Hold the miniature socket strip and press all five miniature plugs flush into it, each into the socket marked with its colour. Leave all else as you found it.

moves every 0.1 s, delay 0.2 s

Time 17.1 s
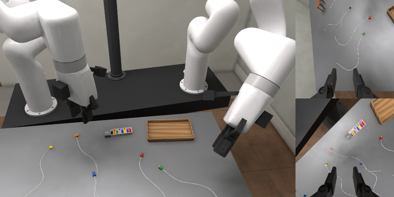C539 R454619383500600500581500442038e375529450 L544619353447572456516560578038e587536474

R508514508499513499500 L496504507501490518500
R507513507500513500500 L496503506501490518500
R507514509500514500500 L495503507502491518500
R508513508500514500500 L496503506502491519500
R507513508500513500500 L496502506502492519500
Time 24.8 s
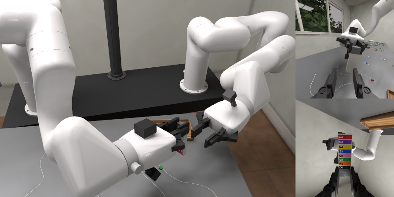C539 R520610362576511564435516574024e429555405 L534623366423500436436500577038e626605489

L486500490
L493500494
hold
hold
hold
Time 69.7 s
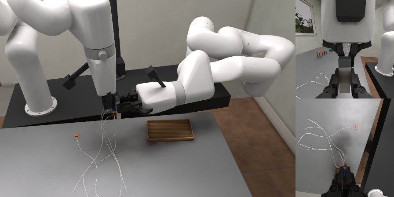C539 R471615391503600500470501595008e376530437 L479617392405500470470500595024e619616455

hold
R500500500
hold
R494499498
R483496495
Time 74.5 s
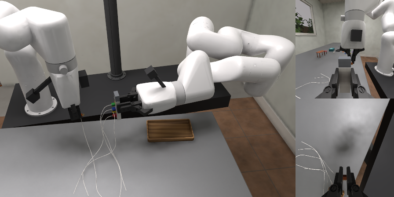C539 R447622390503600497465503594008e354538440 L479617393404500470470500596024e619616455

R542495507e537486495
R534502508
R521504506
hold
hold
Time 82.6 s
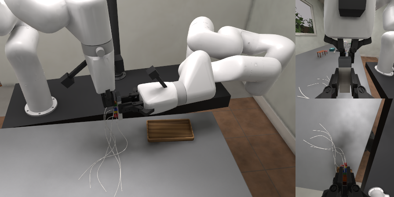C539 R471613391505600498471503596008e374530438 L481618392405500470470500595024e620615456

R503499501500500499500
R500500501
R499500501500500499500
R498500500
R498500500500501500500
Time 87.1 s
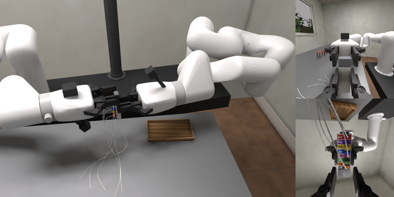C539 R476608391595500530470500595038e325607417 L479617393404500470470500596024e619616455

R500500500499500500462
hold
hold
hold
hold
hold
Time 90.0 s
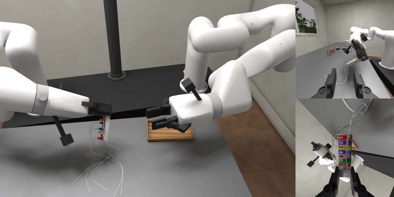C539 R469618387585546526448565556025e325585419 L503617377404500470470500596038e624590469

R496508499482489506500
R496508499483489506500
R496507499484489506500
R496508500484489506500
R497508501484488506500
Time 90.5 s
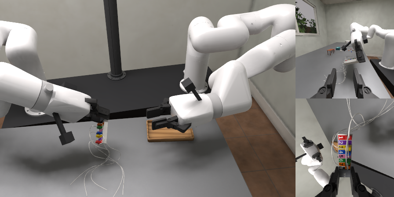C539 R466623386575562524434571524025e327579419 L503617377404500470470500596038e624590469

R498508501485487506500
R498508501486487507500
R498508502486486507500e507492493
R498508503486486507500
R498509503487486507500
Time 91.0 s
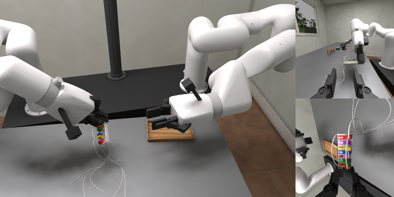C539 R465627386563575520425566490025e331573417 L503617377405500470470500595038e624590469

R499508505487485507500
R500508505487484507500
R500508506488484507500
R501508506489484508500e513490491
R501508508489484508500e513491490
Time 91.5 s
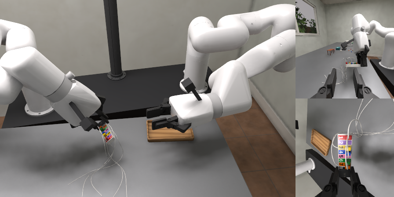C539 R464631388549586516425551457025e335568414 L503617377404500470470500596038e624590469

R501508507490484508500
R501508508491484508500
R502508507491483508500
R502508508491483508500
R501509508492483508500
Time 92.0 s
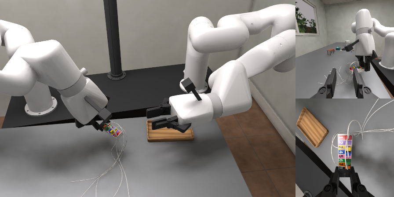C539 R465635392533594511436531430025e342563409 L503617377404500470470500596038e624590469

R501509508493483509500e520492489
R501509508494482509500
R502509508494482509500
R501511507495482509500
R501513508495482510500
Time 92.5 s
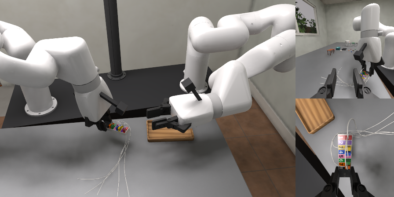C539 R465640396516599506457512410025e352558404 L503617377405500470470500595038e624590469

R501515506496485509500
R501518504497489506500e520497491
R500517501499494503500
R499512501500497501500
R501504501
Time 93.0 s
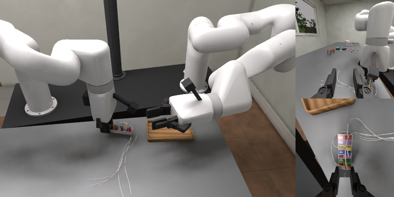C539 R466646399500600501482501402025e364554400 L503617377404500470470500596038e624590469

R500502500
hold
hold
R499500500500500500514
hold
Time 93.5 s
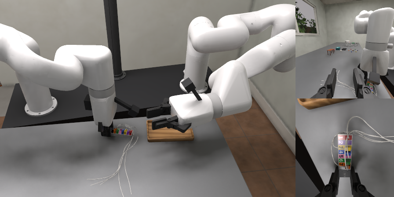C539 R466650399500600501485501401025e365554398 L503617377405500470470500595038e624590469

R500500500
hold
R500498500 L500500500500500500540
R497490501 L500500500500500500540
R493480502 L500500500500500500540
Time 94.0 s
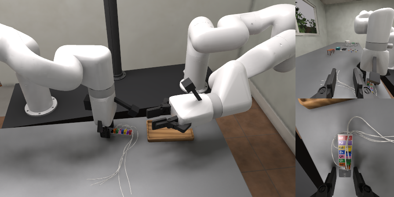C539 R466650399500600501485501401039e365554398 L503617377404500470470500596038e624591469

R486470506e477502512 L500500500500500500535
R479466510500500501540e470506514
R473465516500500501540e465510517
R469469520500500501540e464513518
R471474519500500501540e468514516
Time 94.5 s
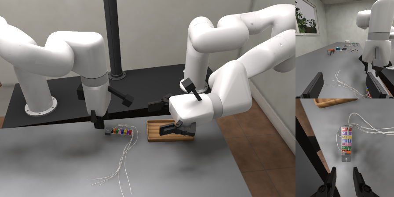C539 R461639401500600500485500401039e357555403 L503617377405500470470500595089e624591469

R477480516501500501524
R486488510501500501500
hold
hold
hold
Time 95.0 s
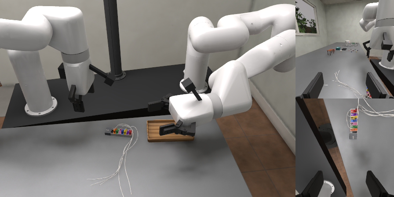C539 R449627409500600500485500401089e342561411 L503617377405500470470500595089e624591469

hold
hold
R500500500
hold
hold
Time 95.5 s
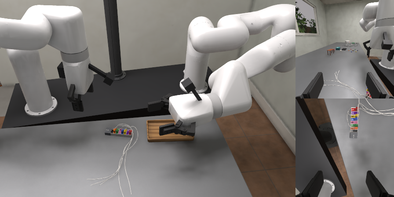C539 R448627409499600500485500401089e342561410 L503617377404500470470500596089e624591469

hold
hold
hold
hold
hold
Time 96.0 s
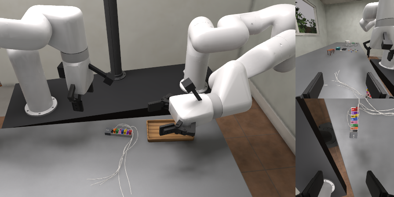C539 R448627409499600500485500401089e342561410 L503617377404500470470500596089e624591469

done
